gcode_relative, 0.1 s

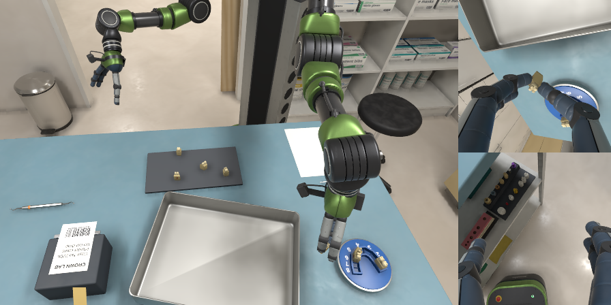R 582 -230 40, 49 0 -87, -2 -100 -1, 126, tips 0 -75 146, 12 74 147, -12 74 147. L 571 665 115, 36 28 -89, -88 -23 -43, 16, tips 0 12 146, 12 -12 147, -12 -29 147. Base. Camera 923 680 703, -50 -44 -75, -69 73 3

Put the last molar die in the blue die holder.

T2 G91 G1 X-6.3 Y12.1 Z-3.3 A0.8 B1.9 C-3.7 S1.2
